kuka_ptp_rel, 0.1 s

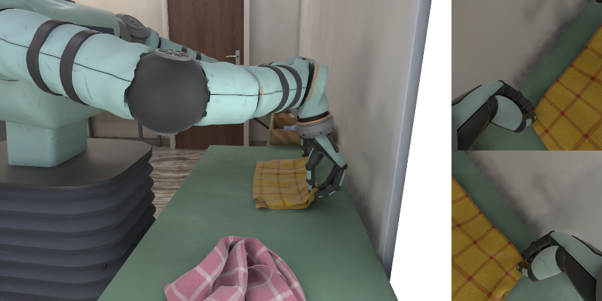R joints 78 32 -66 78 90 -95 87, 560 -49 34, -35 -2 -94, 93 6 -35, 0, tips 14 37 102, 18 47 104, 4 46 104. L joints 61 43 -46 87 87 -103 74, 563 178 35, -34 2 -94, -94 7 34, 0, tips 14 -36 102, 17 -47 104, 3 -46 103. Torso joints 223. Base. Camera 489 -668 297, -15 95 -29, 99 15 -1

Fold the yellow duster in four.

R: PTP_REL {A1 -0.17, A2 -0.63, A3 0.09, A4 -1.59, A5 -0.55, A6 0.76, A7 -1.25}
L: PTP_REL {A1 -0.09, A2 -0.50, A3 0.00, A4 -1.12, A5 -0.67, A6 0.75, A7 -0.96}
